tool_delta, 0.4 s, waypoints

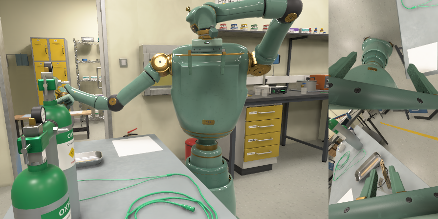R -517 201 1018, 9 43 -90, -92 38 8, 25. L 163 11 864, 0 100 0, -99 0 14, 110. Base. Camera 1159, 0 18 98, 100 2 0

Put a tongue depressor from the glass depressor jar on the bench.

R468495523496502502497 L500500500 B500500500
